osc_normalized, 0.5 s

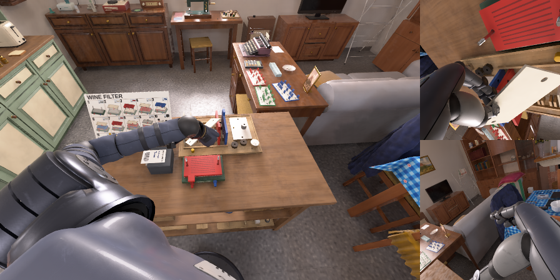R 407 -452 565, 61 63 -48, 78 -59 22, 96, tips 15 -12 123, 21 106 124, 4 106 125, -13 107 122, -28 104 102. L 520 349 214, 71 52 -47, -6 72 69, 0, tips 15 -39 124, 24 -53 126, 7 -54 125, -10 -42 56, -22 -42 51. Base. Head 35 51. Camera 113 43 783, 52 36 -77, 57 -82 0

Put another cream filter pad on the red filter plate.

[0.000, 0.000, 0.000, 0.000, 0.000, 0.000, -1.00, 0.000, 0.000, 0.000, 0.000, 0.000, 0.000, 0.000, 0.000, 0.000, 0.000, 0.000, 0.000, 0.000, 0.000, 0.000, -0.315, -0.187, -0.133, 0.447, -0.043, -0.366, 1.00, 0.000, 0.000, 0.000, 0.000, 0.000, 0.000, 0.000, 0.000, 0.000, 0.000, 0.000, 0.000, 0.000, 0.000, 0.000, 0.000, 0.000, 0.000, 0.000, 0.000]
